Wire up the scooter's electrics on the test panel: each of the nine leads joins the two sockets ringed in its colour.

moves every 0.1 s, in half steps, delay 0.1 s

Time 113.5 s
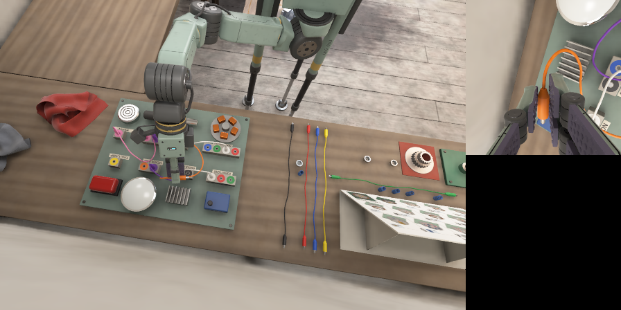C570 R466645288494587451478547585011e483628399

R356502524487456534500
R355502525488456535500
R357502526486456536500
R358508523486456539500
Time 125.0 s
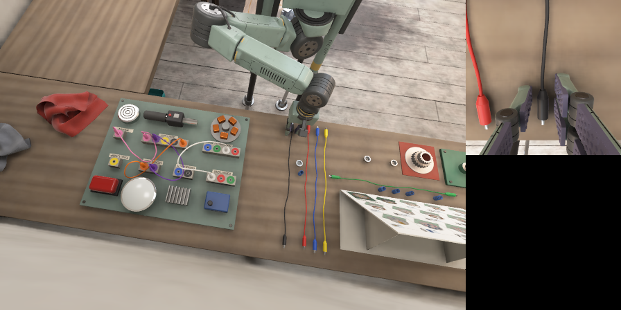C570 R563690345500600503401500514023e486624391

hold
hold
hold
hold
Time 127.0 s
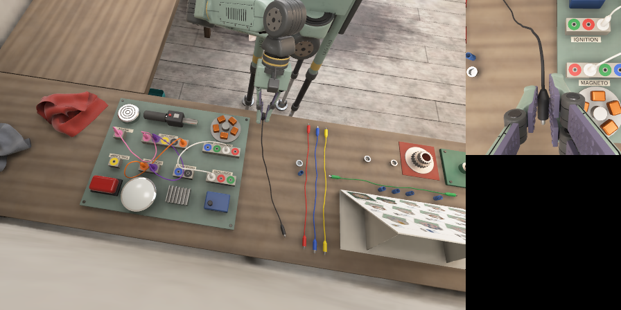C570 R524645332495589455401501513011e479633420

R370506471485502503500
R369508472483500504500
R371508472483500504500
R369508472483502504500
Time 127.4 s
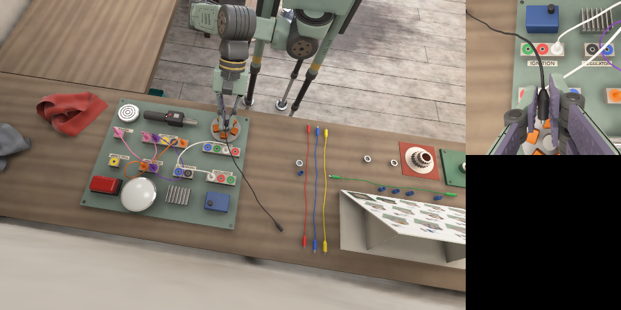C570 R498647327493584446401501513011e478646428

R370508471483502504500
R370510471483500504500
R371514472483500504500
R387536474485502503500
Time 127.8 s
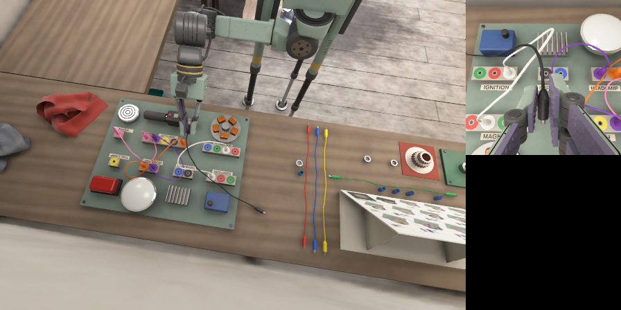C570 R471648321492577437401500513011e478655431

R410558479488502504500
R445580487492502503500
R471592493
R493594497498500501500
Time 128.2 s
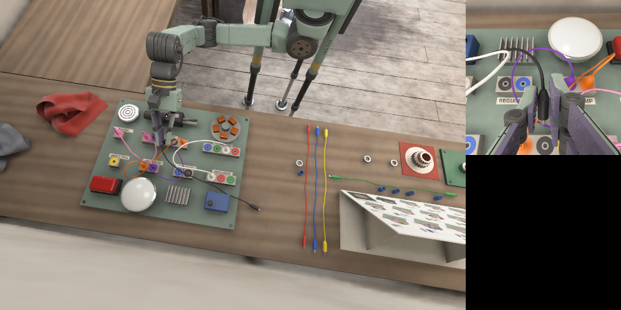C570 R455661318490572432401500514011e479666431

R500588500
R501572502e515554511
R501554502
R502528503
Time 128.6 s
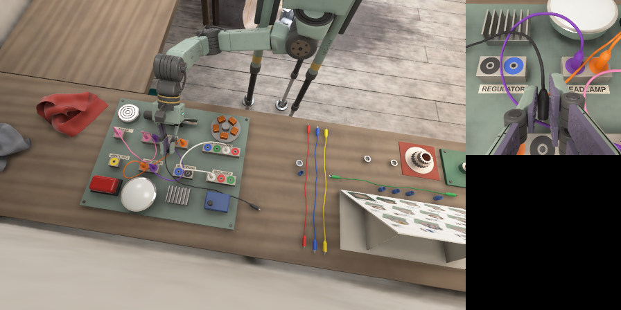C570 R455677318490572431401500514011e482678435

R500510507
R502498513
R503494518
R504490519
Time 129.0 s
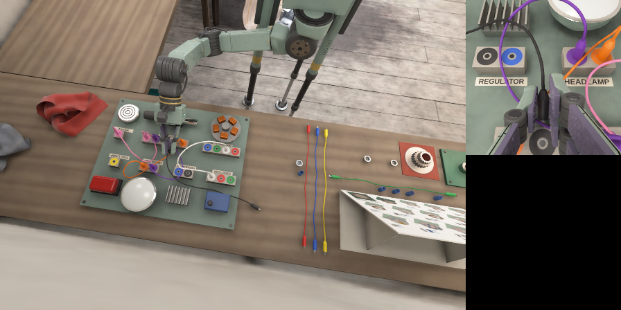C570 R455679320490572431401500514011e483681436

R504490519
R503492518
R501496516
hold
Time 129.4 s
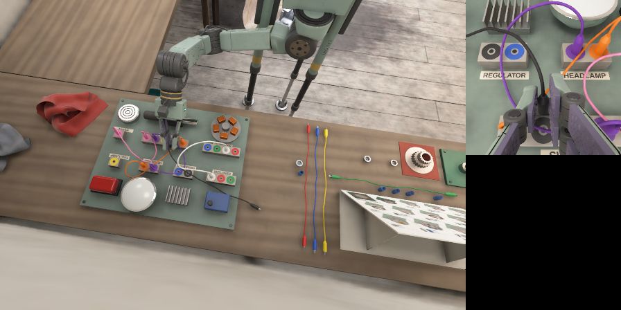C570 R455678323490572431401500514011e484681439

hold
hold
hold
hold
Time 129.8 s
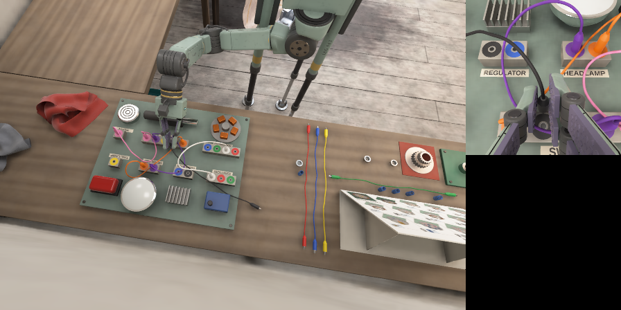C570 R455678323490572431401500514011e484681439

hold
hold
hold
hold
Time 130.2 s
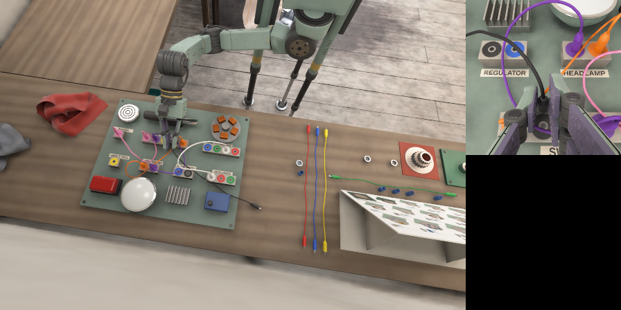C570 R455678323490572431401500514011e484681439

R499490503497500499494
R500480507494500499494
R502480520496500501494
R504490531
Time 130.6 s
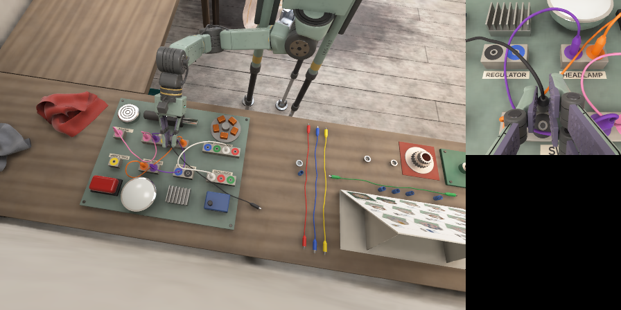C570 R455675324490570429401500514011e484681440

R504500524
R502506511
R501512502
R500516500
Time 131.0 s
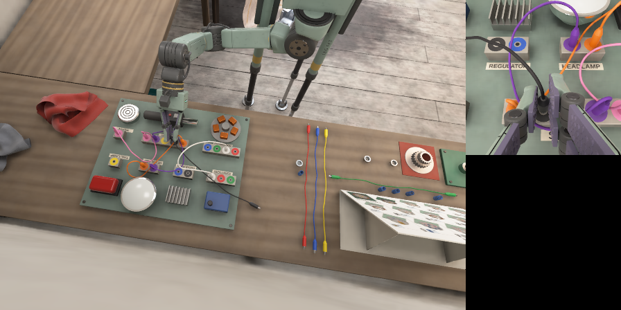C570 R456675328490570429401500514011e485682443

R500516500
R499516498
R502514499
hold
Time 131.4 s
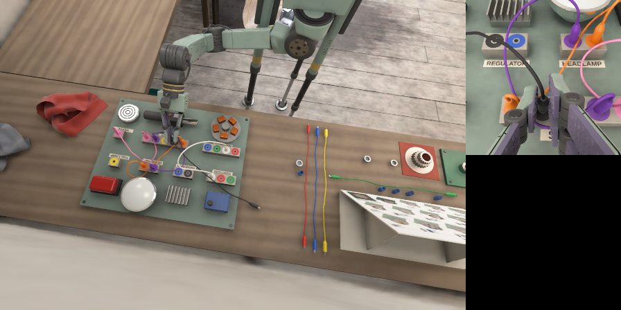C570 R456677328490569429401500514011e486684444

hold
R501512497
R501516497504498499500
R501520497504484502500
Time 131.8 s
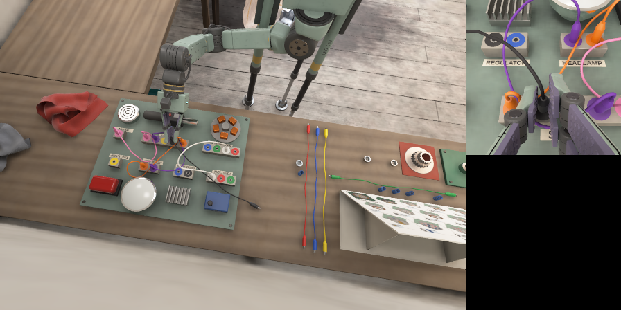C570 R456678328490569429401500514011e486685444

R499522496503476501500
R499524496502492499500
R499524496504520499500
R499524496504536499500
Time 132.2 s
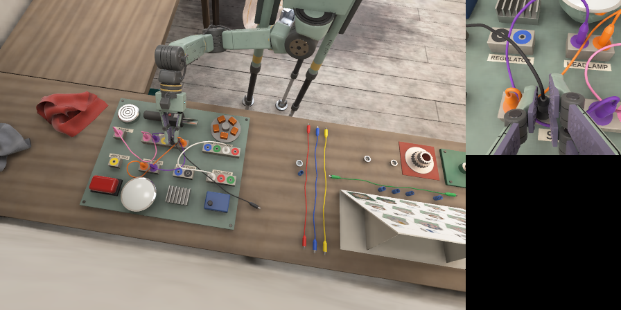C570 R456678328494569428400498507011e486685443

R499524496505534497500
R499522496505508497500
R498520497505482497500
R499510498503480498500
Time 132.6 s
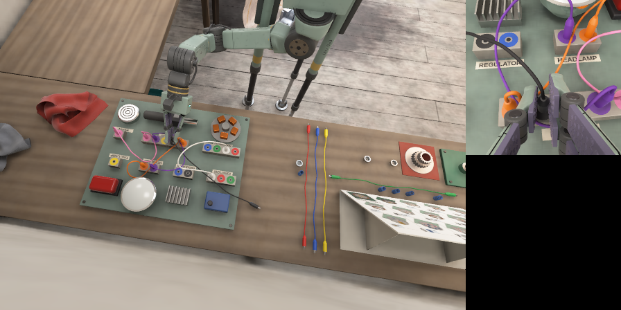C570 R456679328484569430402498521010e487685445

R500498500
R500496500
hold
hold
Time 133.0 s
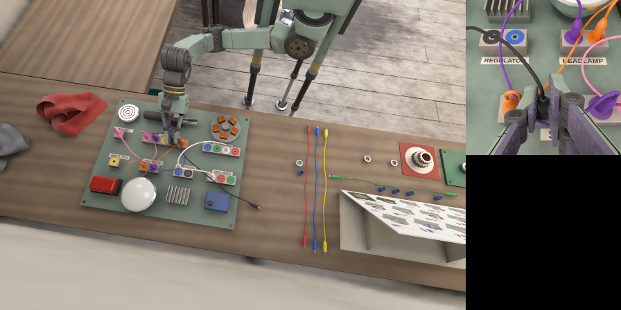C570 R456679328489570430401499514010e486684444

R500498500500500500510
R500500500500500500508
hold
R499500503
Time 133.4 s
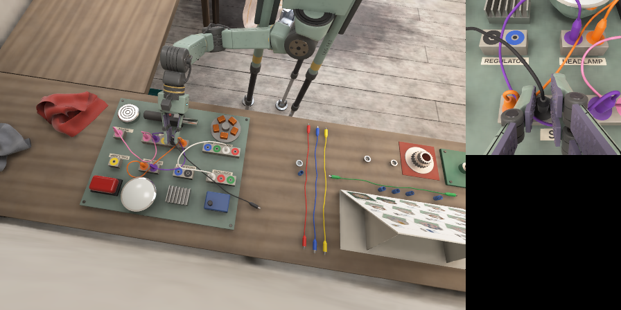C570 R456679328489570430401499514018e486684444

R503486518
R506466533
R506444544506500498500
R505426543514502495500
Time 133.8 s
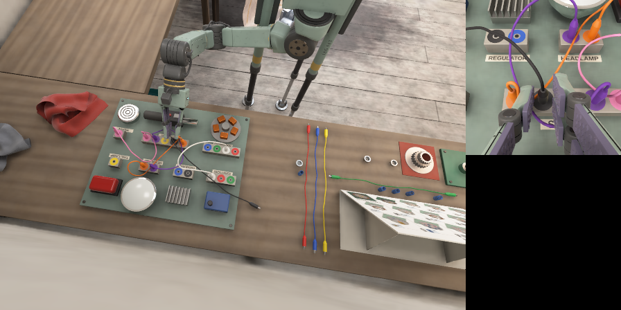C570 R457674333489571430401499515019e486682446

R504412527528508491500
R506402505540512484504
R517402483544522479500
R534414464540532477500e486342410
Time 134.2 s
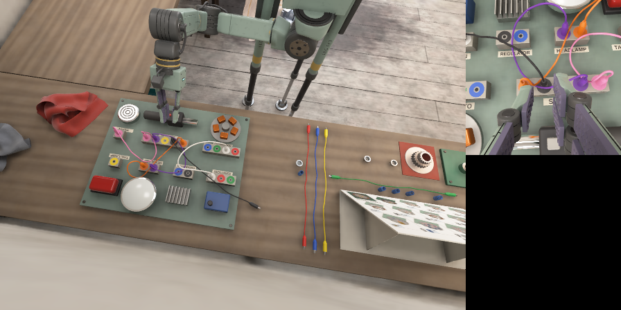C570 R458656337492585448402504521022e481661442

R559444442530546477500e502364418
R583472426518554480500
R595492415512560482500
R595498415507562483500
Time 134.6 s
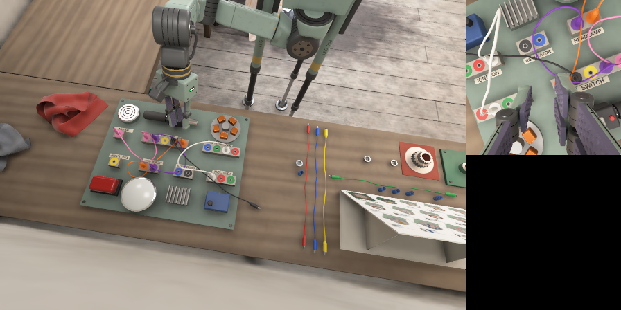C570 R472645324492594468416512553023e480633425

R595500415504564485500
R597500416504562485500
R599500415505564487500
R596500414504564488500e537470392
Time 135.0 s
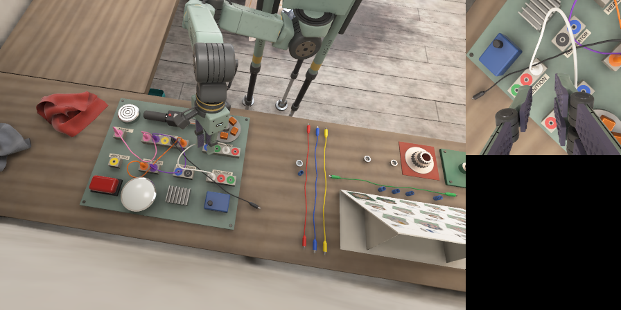C570 R491645306490597476449516585023e483623406

R598500413503564491500e545478389
R597502416503564491500e555480389
R594508418503564493500
R587522423503562493500
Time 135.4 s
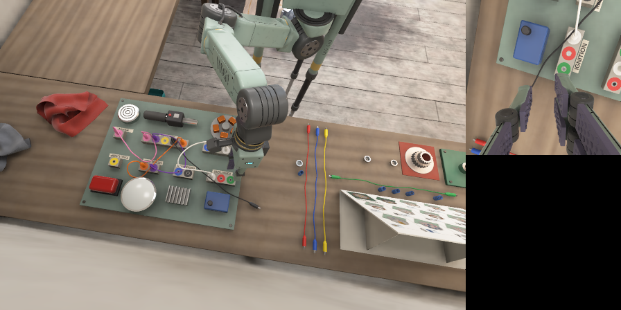C570 R511646289488598484493515599023e493617383

R569552438505556494500
R547580455508548494500
R521598478510534493500
R507604493510524493500e497538478
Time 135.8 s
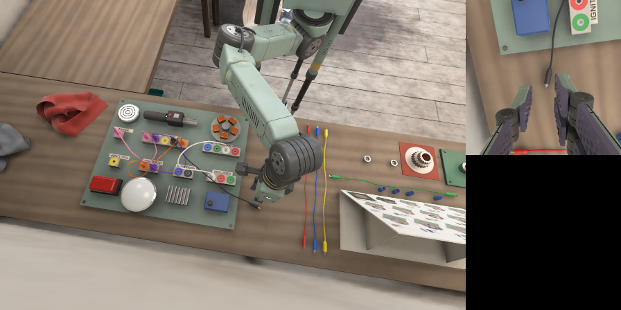C570 R524657277488599494530509595023e504618365

R499600498509520496500
R499588498508516497500
R500572500508512497500
R498552501505508497500
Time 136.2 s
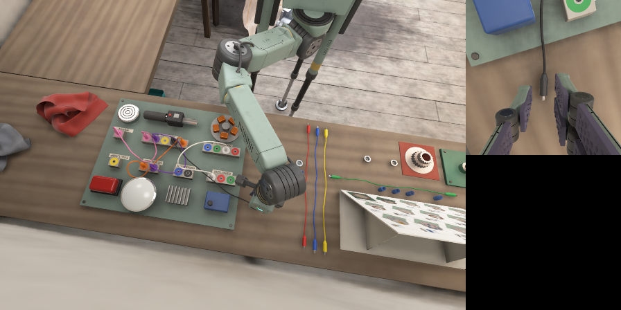C570 R524677276490600503543502590023e504626361

R498526501502506499500
hold
hold
hold
R499510498498498497500
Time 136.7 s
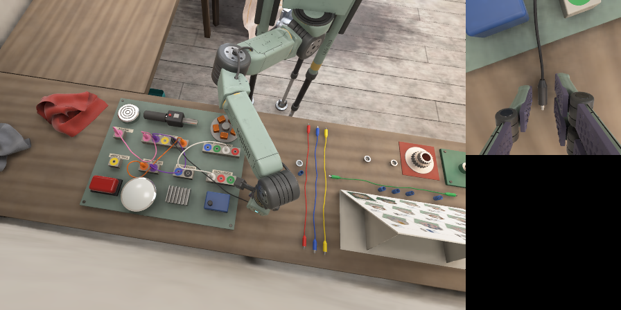C570 R524682276491600505546500589023e503629360

R497522499496498491500
R496530501494498487500
R496528501494500487500
R498526501495500489500
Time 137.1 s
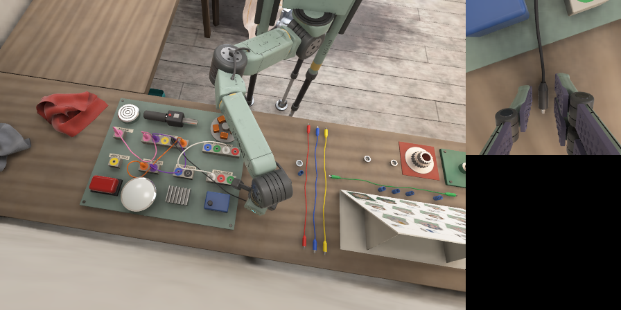C570 R523686276496600502545500589023e500632362

R498522501496500491500
R498514501495500493500
R500504500498500497500
R500500500
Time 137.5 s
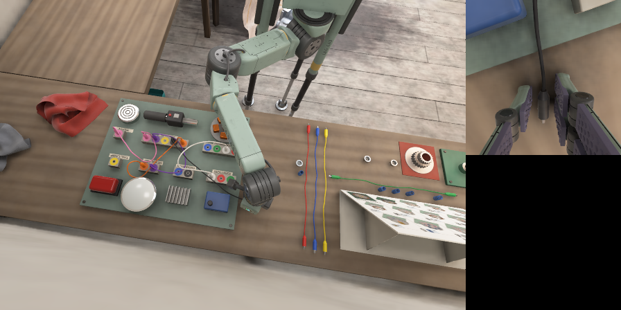C570 R523690277503600499545500589023e497636364

R500500500500500500486
hold
R500500500
hold
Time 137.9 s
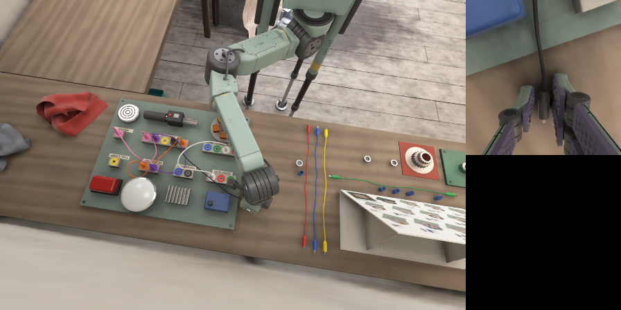C570 R523690277503600498545500589015e497636365

hold
hold
R500478500
R498452501500498500500
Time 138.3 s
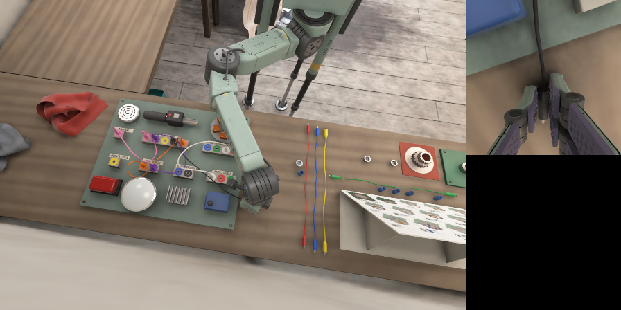C570 R523690277503600498545500589011e497636365

R489422502492488503500
R477406506485476506500
R466396511475462510500
R459390511469452512500
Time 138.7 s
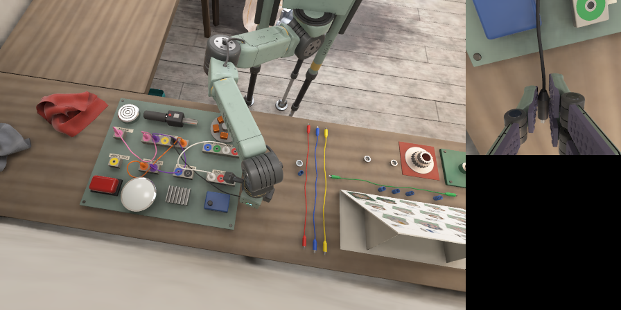C570 R520674277501600491535508593011e497629368

R451394514467446516500
R444402514466444521500
R435422516468444524500e467500572
R426444517471444528500
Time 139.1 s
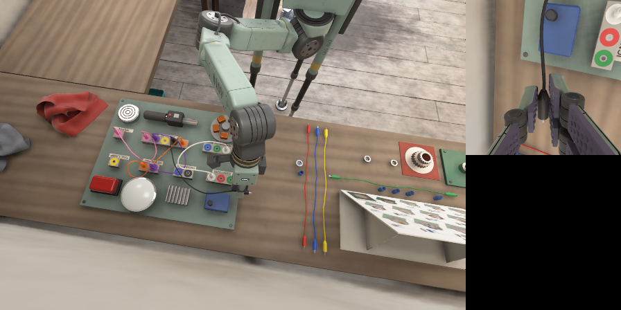C570 R510652280496594467495533594011e491622382

R416468519474442530500
R407480520475440534500
R401492522476442539500
R401502522478444542500
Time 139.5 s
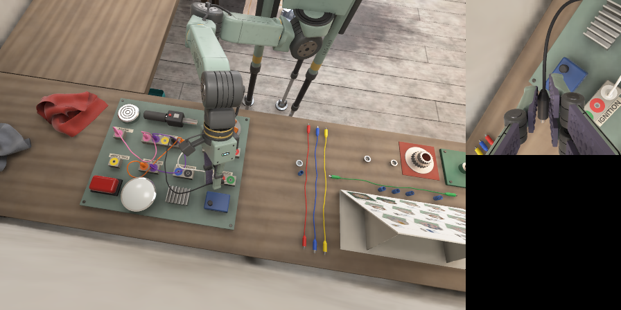C570 R492645285494585448450542575011e484627397

R409514519482446544500
R415528518483448546500
R433552515487450545500
R452572511492456542500
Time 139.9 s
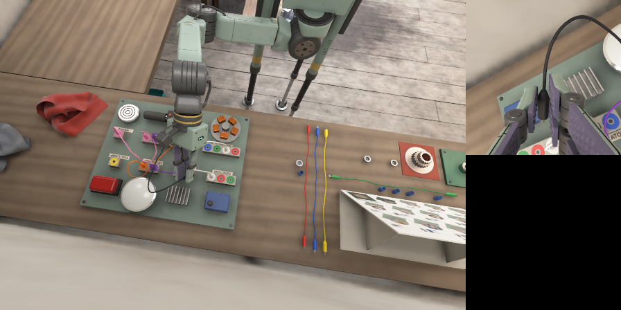C570 R474649289491575435415529545011e479638410

R476584504498464536500
R491588501500470529500
R498586501502476523500
R501580502503480518500
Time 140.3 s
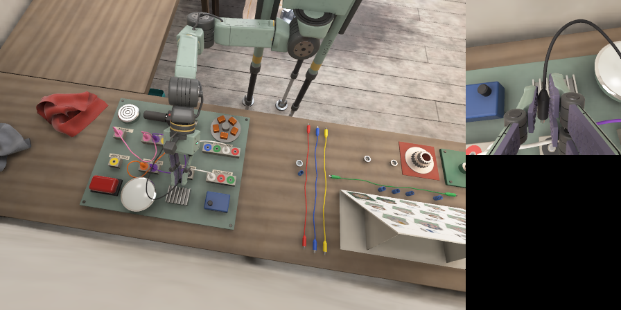C570 R469667290490572431402507521011e477650417

R501564502502488511500
R499548503
R501528504
R502510506500500500500
